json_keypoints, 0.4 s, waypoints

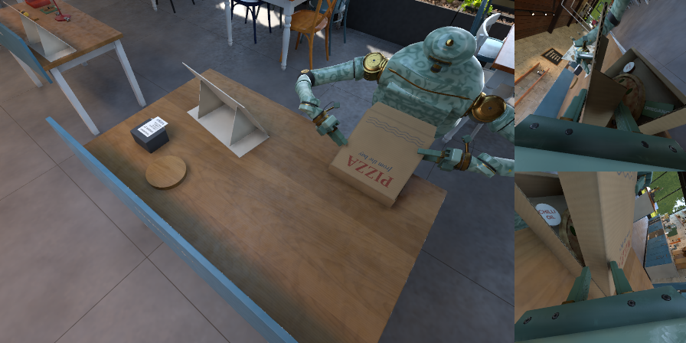R 541 -154 99, 0 86 -50, 35 47 81, 36. L 442 121 139, 21 -96 -21, -49 8 -87, 47. Base. Camera 1366 47 924, -47 -37 -80, -63 78 0
{"right": {"points": [541.4, -257.7, 159.7, 531.2, -167.2, 76.7, 550.6, -140.7, 122.1]}, "left": {"points": [416.4, 236.1, 163.6, 425.5, 124.0, 109.8, 458.7, 118.9, 168.2]}, "base": [0.0, 0.0, 0.000]}

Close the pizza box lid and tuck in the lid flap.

{"right": {"points": [545.8, -264.3, 216.3, 533.8, -182.2, 124.1, 549.2, -147.6, 174.3]}, "left": {"points": [408.3, 236.5, 142.7, 423.6, 124.7, 92.6, 447.2, 119.3, 145.3]}, "base": [-0.2, 0.0, 0.000]}
